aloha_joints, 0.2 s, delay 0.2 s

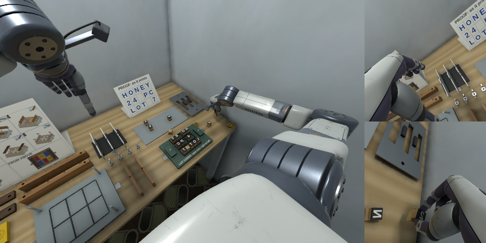R joints -28 70 16 103 35 -56 34, 438 -596 928, -8 -27 -96, 95 -32 1, 6, tips 15 29 124, 16 56 126, 6 44 67, -9 40 59, -21 40 54. L joints 103 12 -77 99 68 -101 82, 519 -47 1245, 0 0 -100, -100 0 0, 96, tips 15 12 123, 21 -106 124, 4 -106 125, -13 -107 122, -28 -104 102. Torso joints 780. Camera 111 -52 1491, 51 -44 -74, -65 -76 0
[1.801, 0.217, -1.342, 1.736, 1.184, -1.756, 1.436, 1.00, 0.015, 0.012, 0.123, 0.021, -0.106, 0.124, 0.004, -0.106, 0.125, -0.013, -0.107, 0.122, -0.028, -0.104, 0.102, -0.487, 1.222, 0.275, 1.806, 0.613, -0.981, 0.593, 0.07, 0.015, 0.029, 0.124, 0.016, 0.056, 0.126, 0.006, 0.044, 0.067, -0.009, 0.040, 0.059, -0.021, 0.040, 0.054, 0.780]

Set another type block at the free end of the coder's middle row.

[1.803, 0.216, -1.341, 1.733, 1.186, -1.757, 1.435, 1.00, 0.015, 0.012, 0.123, 0.021, -0.106, 0.124, 0.004, -0.106, 0.125, -0.013, -0.107, 0.122, -0.028, -0.104, 0.102, -0.489, 1.229, 0.214, 2.050, 0.534, -1.076, 0.684, 0.00, 0.017, 0.044, 0.120, 0.018, 0.042, 0.120, 0.006, 0.044, 0.063, -0.010, 0.042, 0.056, -0.021, 0.041, 0.052, 0.779]
